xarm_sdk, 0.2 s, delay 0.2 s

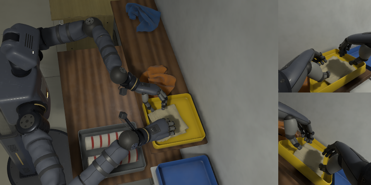R 585 -346 1310, 45 20 -87, 85 19 49, 31, tips 15 24 124, 21 70 125, 4 70 125, -13 71 122, -27 73 109. L 588 -248 1312, 32 -52 -79, -90 10 -43, 31, tips 14 -24 124, 21 -70 125, 4 -70 126, -12 -71 122, -27 -73 109. Base. Camera 227 -818 2424, 23 50 -84, 96 -23 12
right.set_servo_cartesian([584.9, -345.8, 1309.8, 150.8, -4.9, 105.1])
right.set_gripper_position(277)
right.move_thumb(14.9, 23.9, 124.2)
right.move_index(21.0, 70.1, 125.3)
right.move_middle(3.9, 70.2, 125.4)
right.move_ring(-12.8, 70.6, 121.8)
right.move_little(-27.5, 72.6, 109.2)
left.set_servo_cartesian([588.3, -248.1, 1311.7, -151.3, -25.9, -109.7])
left.set_gripper_position(276)
left.move_thumb(14.4, -23.9, 124.5)
left.move_index(21.1, -70.2, 125.3)
left.move_middle(3.8, -70.0, 125.5)
left.move_ring(-12.4, -70.9, 121.5)
left.move_little(-27.2, -72.8, 109.1)
base.move(0.0, 0.0, 0.0)

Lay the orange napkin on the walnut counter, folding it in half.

right.set_servo_cartesian([557.6, -354.0, 1340.1, 150.8, -4.9, 105.1])
right.set_gripper_position(314)
right.move_thumb(14.9, 22.3, 124.2)
right.move_index(21.0, 71.4, 125.3)
right.move_middle(4.0, 71.6, 125.4)
right.move_ring(-12.8, 73.1, 121.8)
right.move_little(-27.5, 75.0, 109.2)
left.set_servo_cartesian([567.2, -238.9, 1340.8, -151.3, -21.2, -110.1])
left.set_gripper_position(316)
left.move_thumb(14.6, -21.5, 124.5)
left.move_index(21.1, -71.6, 125.3)
left.move_middle(3.8, -72.5, 125.5)
left.move_ring(-12.5, -72.4, 121.6)
left.move_little(-27.2, -74.3, 109.1)
base.move(0.1, 0.0, 0.0)
